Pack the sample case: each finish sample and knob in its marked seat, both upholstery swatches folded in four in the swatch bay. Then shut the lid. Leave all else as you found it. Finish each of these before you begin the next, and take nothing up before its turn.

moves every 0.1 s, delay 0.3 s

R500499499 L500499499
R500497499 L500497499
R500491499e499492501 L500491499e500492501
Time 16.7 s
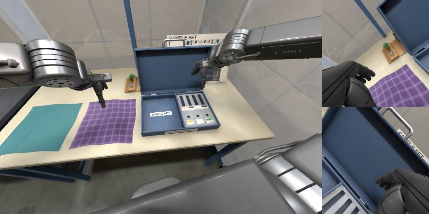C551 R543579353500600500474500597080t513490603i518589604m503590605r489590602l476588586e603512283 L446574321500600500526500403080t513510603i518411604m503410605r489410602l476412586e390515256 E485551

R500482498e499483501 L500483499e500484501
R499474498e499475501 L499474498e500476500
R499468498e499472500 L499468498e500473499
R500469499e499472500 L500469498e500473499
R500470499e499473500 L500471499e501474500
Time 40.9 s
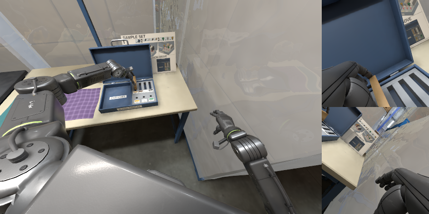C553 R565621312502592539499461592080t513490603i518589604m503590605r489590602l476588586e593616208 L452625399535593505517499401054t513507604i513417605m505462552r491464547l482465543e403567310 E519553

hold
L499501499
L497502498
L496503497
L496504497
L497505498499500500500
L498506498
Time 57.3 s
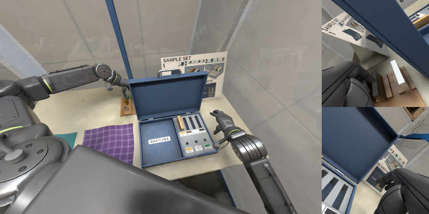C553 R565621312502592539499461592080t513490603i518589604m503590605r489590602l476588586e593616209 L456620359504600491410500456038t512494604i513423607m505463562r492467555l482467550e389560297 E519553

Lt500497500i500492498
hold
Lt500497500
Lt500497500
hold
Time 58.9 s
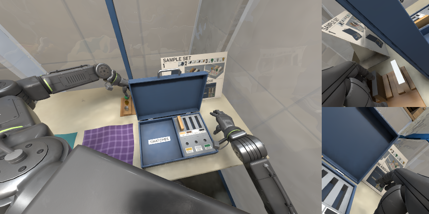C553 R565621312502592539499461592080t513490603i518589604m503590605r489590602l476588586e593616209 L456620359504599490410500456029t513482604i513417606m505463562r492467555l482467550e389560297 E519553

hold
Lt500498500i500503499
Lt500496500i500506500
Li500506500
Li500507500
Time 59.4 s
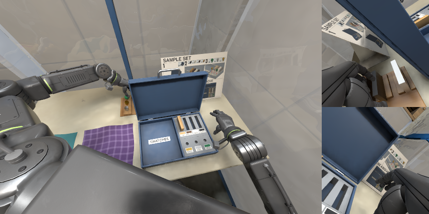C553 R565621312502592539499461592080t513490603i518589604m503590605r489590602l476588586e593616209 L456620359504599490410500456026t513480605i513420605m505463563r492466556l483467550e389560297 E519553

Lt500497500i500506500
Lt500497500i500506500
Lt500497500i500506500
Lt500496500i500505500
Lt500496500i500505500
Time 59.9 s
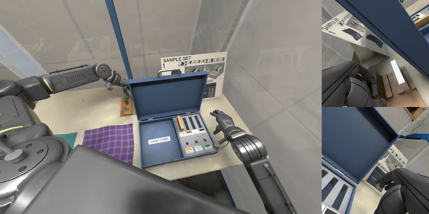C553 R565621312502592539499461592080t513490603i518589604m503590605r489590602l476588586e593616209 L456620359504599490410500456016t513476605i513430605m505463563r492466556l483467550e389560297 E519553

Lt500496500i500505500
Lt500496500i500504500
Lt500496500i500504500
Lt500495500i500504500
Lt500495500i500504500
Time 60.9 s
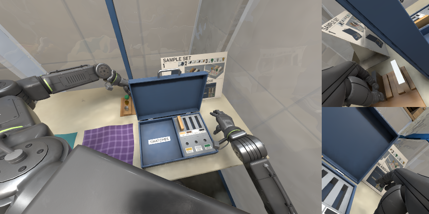C553 R565621312502592539499461592080t513490603i518589604m503590605r489590602l476588586e593616209 L456620359504599490410500456000t513464605i513444605m505463563r492466556l483467550e389560297 E519553

L503500502500501500500t500511500i499500500
L508501508500504500500t499516500i499493500
L515503515500508500500t500520499i500487500
L520505521500512500500t500520499i500483500
L524507523501514500500t500520500i500482500
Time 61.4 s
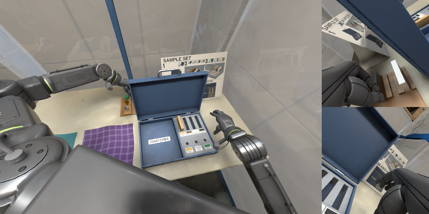C553 R565621312502592539499461592080t513490603i518589604m503590605r489590602l476588586e593616209 L456620359504599490410500457000t513468605i513448605m505463563r492466556l483467550e389560297 E519553

L526508522501515500500t500519500i500482500
L525510517501514500500t500519499i500483499
L521512510501512500500t500515498i500486498
L516511504500508500500
L509507501
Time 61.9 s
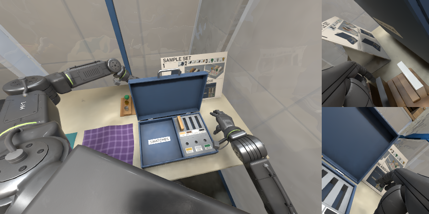C553 R565621312502592539499461592080t513490603i518589604m503590605r489590602l476588586e593616208 L465623368502599490403500474043t513499605i513422606m505463563r492466556l483467550e399564308 E519553

hold
hold
hold
L500506499
L500512499
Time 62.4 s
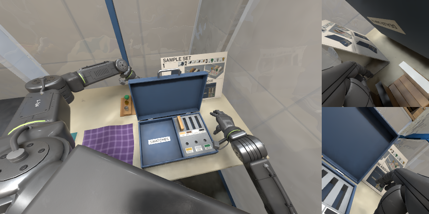C553 R565621312502592539499461592080t513490603i518589604m503590605r489590602l476588586e593616208 L470627370501599489401500483061t513511603i512410604m505463563r492466556l483467550e407568313 E519553

L500515499
L500514498
L500512498
L500510498
L500507499
hold
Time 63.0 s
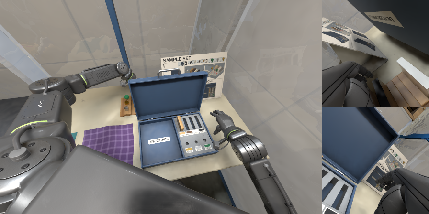C553 R565621312502592539499461592080t513490603i518589604m503590605r489590602l476588586e593616208 L470631370501599489401500483061t513511603i512410604m505463563r492466556l483467550e408570313 E519553

hold
hold
Lt500492501i500503501
Lt500490502i500505502
Lt500491501
Lt500493501i500504501m500500499
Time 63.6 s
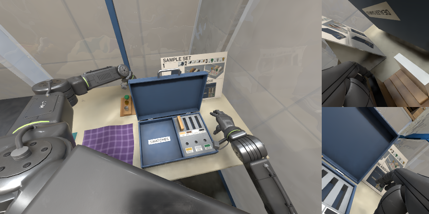C553 R565621312502592539499461592080t513490603i518589604m503590605r489590602l476588586e593616208 L470634370501599489401500483061t513510603i512411604m505463563r492466556l483467550e408571313 E519553

Lt500485501i500512503m500500498r500500498l500500499
Lt501478501i501520504m500500497l500500498
L500498499t501475501i501522504m500500497r500500497
L500488499m500500497l500500498
L498477498500499500500t501475500m500500497r500500498l501500498e493487498
L490469492501496500500r500500498
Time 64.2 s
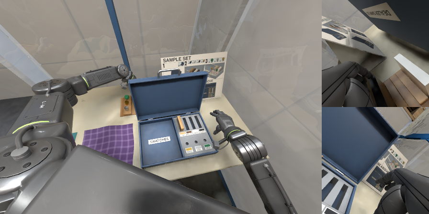C553 R565621312502592539499461592080t513490603i518589604m503590605r489590602l476588586e593616209 L470634370502599490401500483053t513504604i513414605m505463561r492466554l482467549e408571313 E519553

L480470484500491500500t501480499i500515501m500500497r500500498l500500498
L470473475500486500500t501483496i501514496r500500498l500500498
L463478467500481500500t501473494i502528490m500500498r500500498l500500498
L463483464500479500500t499500501i500511498m500500507r500500505l500500505
L474490473499485500500t498505503i499503501l500500505
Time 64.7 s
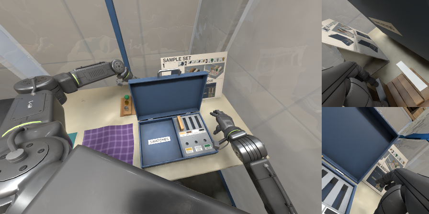C553 R565621312501592539499461592080t513490603i518589604m503590605r489590602l476588586e593616208 L466624367502599490403500477016t514479604i513438608m505463556r492467551l483467546e403566310 E519553

Lt499505503i500498502
Li501505500
Lt500494500i501506499
L501499499500500500500t500493499
Lt500494500
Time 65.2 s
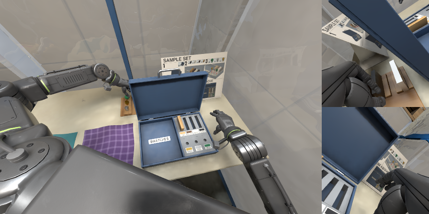C553 R565621312502592539499461592080t513490603i518589604m503590605r489590602l476588586e594616209 L455619358504599491410500456001t513472605i514453606m505463562r492467555l482467550e388559296 E519553

Lt500497499i500502499
Lt501491497i501509497m500500498r500499498l500500499
Lt501495498i501506498m500500497r500500498
L503500501500501500500t500502501i500498501m500500498l500500498
L505501504500502500500t499522503i498477503m500501500r499500500l501500500
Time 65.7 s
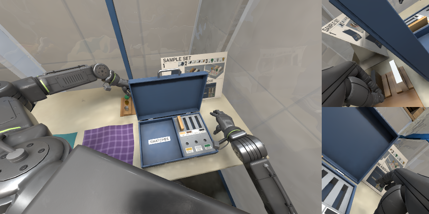C553 R565621312502592539499461592080t513490603i518589604m503590605r489590602l476588586e593616209 L455619357504599491410500456000t513467605i514457605m505463563r492467555l482467550e388559295 E519553

L509502508500503500500t500539500i498459500m500500502r500500502l500500501
L511502512500505500500t500539497i499459497
L514503514500507500500r500500501l500500501
L515504516501508500500
L516505516501509500500
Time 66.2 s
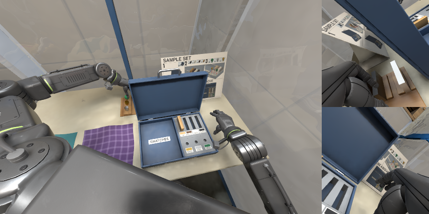C553 R565621312502592539499461592080t513490603i518589604m503590605r489590602l476588586e593616209 L457620359504599490409500458033t512493607i512430608m505464562r492467555l482467549e389560297 E519553

L517505516500510500500
L517506515500510500500
L518507513500510500500
L517508510501509500500
L516509507501507500500
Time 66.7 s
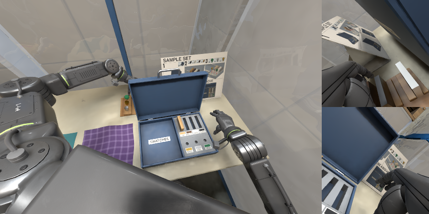C553 R565621312502592539499461592080t513490603i518589604m503590605r489590602l476588586e593616209 L463622366503599490404500471060t512510603i513412604m505463562r492467555l482467550e397564306 E519553

L512509503501505500500
L509508501500503500500
L505506500
hold
hold
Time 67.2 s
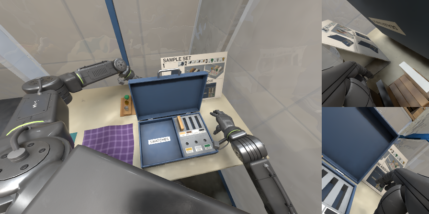C553 R565621312502592539499461592080t513490603i518589604m503590605r489590602l476588586e593616208 L470626370502599490402500482060t512510603i513412604m505463562r492467555l482467550e405568312 E519553

hold
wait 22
L501505499
L502511499
L502515499
L502514498
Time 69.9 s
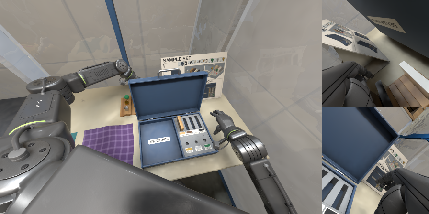C553 R565621312502592539499461592080t513490603i518589604m503590605r489590602l476588586e593616208 L471627371502599489402500483060t512510603i513412604m505463562r492467555l482467550e407569313 E519553

L501513498
L500511499
L500507499
hold
hold
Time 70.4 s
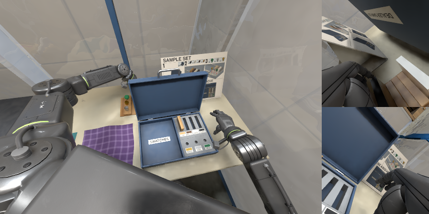C553 R565621312502592539499461592080t513490603i518589604m503590605r489590602l476588586e593616208 L471633370502599489402500483060t512510603i513412604m505463562r492467555l482467550e408571313 E519553

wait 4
Lt500494501
Lt500491501i500501500
Lt500491501
Lt500493502i500508502
Lt500487503i500516504m500500497r500500498l500500498
Lt501478503i501522504
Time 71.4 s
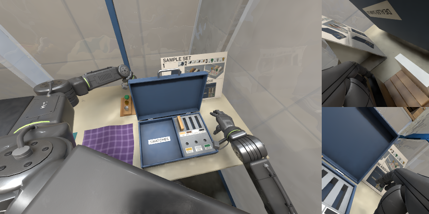C553 R565621312502592539499461592080t513490603i518589604m503590605r489590602l476588586e593616208 L471635371502599489402500483056t512506604i513411604m505463562r492467555l482467550e409572313 E519553

Li501519503r500500497l501500498
Lt501476502m500500497l501500498
Lr500500498
Li500518503m500500497r500500498l500500498
hold
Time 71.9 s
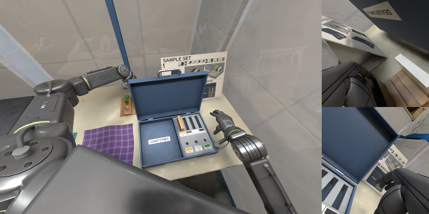C553 R565621312502592539499461592080t513490603i518589604m503590605r489590602l476588586e593616209 L471635371502599489402500482054t512506604i513416605m505463559r492467553l482467548e409572313 E519553

Lt501479502m500500498r500500498l500500498
hold
L500496499m500500498r500499498l500499498
L500485499e497491500
L496474497501499500500e491485498
L486468491500495500500m500499499r500499499l500499499
L475469483500490500500
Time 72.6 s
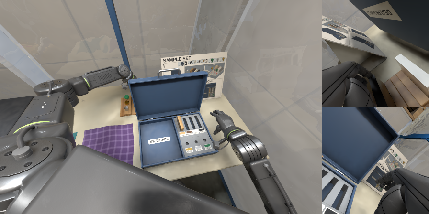C553 R565621312502592539499461592080t513490603i518589604m503590605r489590602l476588586e593616209 L471634371502599489402500483053t513505605i513414605m505463555r492467549l482467544e409572313 E519553

L465474473500484500500
L461479466500480500500
L462484463500478500500r499499499
L465487462499478500500
L468489462499478500500
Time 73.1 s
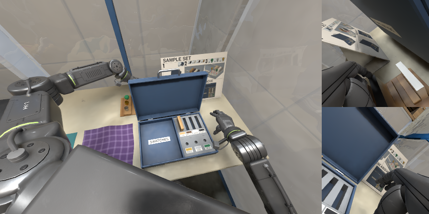C553 R565621312501592539499461592080t513490603i518589604m503590605r489590602l476588586e593616208 L464623366503599490404500473054t513505605i513415605m505462553r492465548l482465543e398565307 E519553

L469489462499478500500
L469490461499478500500
L469489459500478499500
L468489456500478499500e483477441
L469490456500481500500
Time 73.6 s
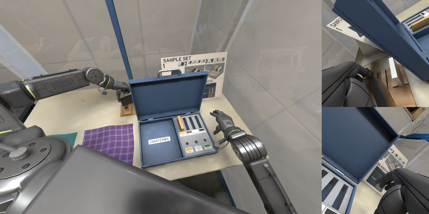C553 R565621312502592539499461592080t513490603i518589604m503590605r489590602l476588586e593616209 L449618351506600492418500442054t513505605i513415605m505462553r491464547l482465543e382556286 E519553

L474491461499485500500
L481493471499490500500
L489496484
hold
hold
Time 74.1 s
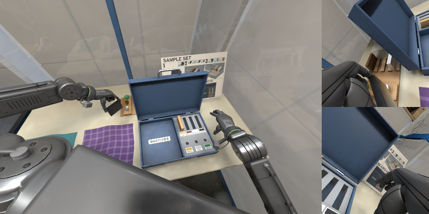C553 R565621312502592539499461592080t513490603i518589604m503590605r489590602l476588586e593616209 L435613333508600495439501421054t513505605i513415605m505462553r491464547l482465543e375545262 E519553

hold
hold
hold
B498497500
B495490500
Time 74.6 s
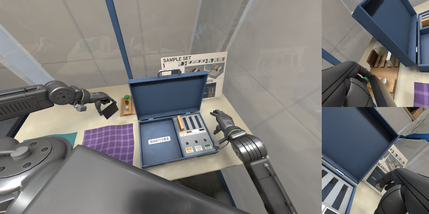C553 R565621312502592539499461592080t513490603i518589604m503590605r489590602l476588586e593616209 L432612330509599494443500418054t513505605i513415605m505462553r491464547l482465543e375543256 E519553

B491482500
B488473500
B484466500
B480459500
B477453500
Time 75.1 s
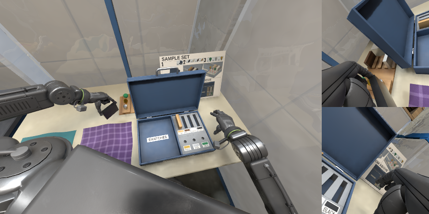C553 R566621311502592539499461592080t513490603i518589604m503590605r489590602l476588586e594616209 L433613329509599494443500418054t513505605i513415605m505462553r491464547l482465543e375543257 E519553

B475448500
B473444500
B472441500
B471439500
B470438500
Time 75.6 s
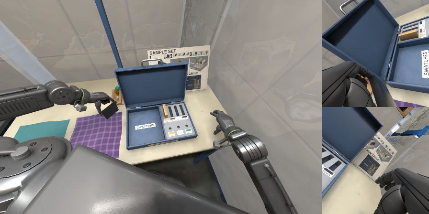C553 R565621312502592539499461592080t513490603i518589604m503590605r489590602l476588586e592616211 L433612329509599494443500418054t513505605i513415605m505462553r491464547l482465543e373543259 E519553

B470438500
B471439500
B472442500
B474446500
B476450500
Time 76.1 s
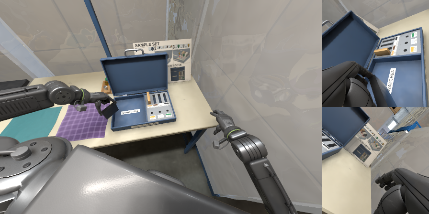C553 R565621312502592539499461592080t513490603i518589604m503590605r489590602l476588586e591616212 L432612330509599494443500418054t513505605i513415605m505462553r491464547l482465543e372543259 E519553

B478456500
B481462500
B485469500
B489477500
B493485500
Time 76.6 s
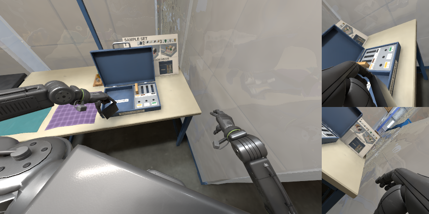C553 R565621312501592539499461592080t513490603i518589604m503590605r489590602l476588586e591616211 L432612330508599494443500418054t513505605i513415605m505462553r491464547l482465543e372543259 E519553

hold
hold
hold
hold
hold
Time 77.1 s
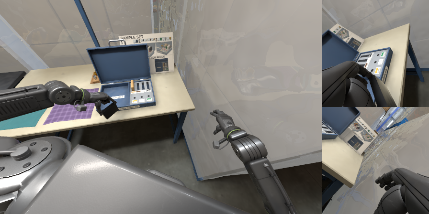C553 R565621312501592539499461592080t513490603i518589604m503590605r489590602l476588586e593616210 L432612330508599494443500418054t513505605i513415605m505462553r491464547l482465543e374543257 E519553

hold
L506499507500498500500
L511501518500496500500
L519502532500493500500
L525503542500490500500
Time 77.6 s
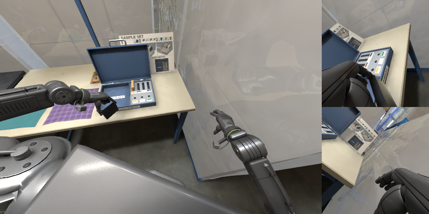C553 R565621312502592539499461592080t513490603i518589604m503590605r489590602l476588586e593616209 L432612330509599494443500418054t513505605i513415605m505462553r491464547l482465543e375543257 E519553

L530504549501487500500
L532504553501484500500
L533504554501482500500
L533503555501481500500t500478502
L533504555501480501500
